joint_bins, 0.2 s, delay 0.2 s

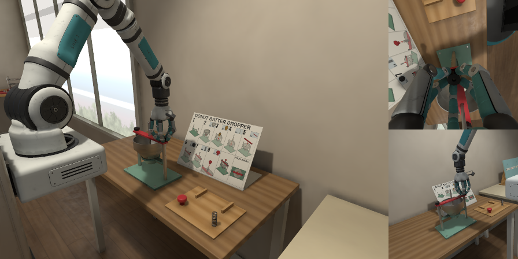R joints -15 29 111 0 40 -98, 541 127 228, 0 0 -100, -39 92 0, 25, tips 0 -21 147, 21 -8 147, 12 17 146, -12 16 146, -17 -5 146. Torso joints 786. Base. Camera -89 -682 609, 68 66 -32, 70 -72 -1

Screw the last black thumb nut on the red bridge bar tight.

128 128 128 128 127 206 12 128 129 127 128 129 128 128 127 128 129 127 127 129 128 127 128 128 128 128
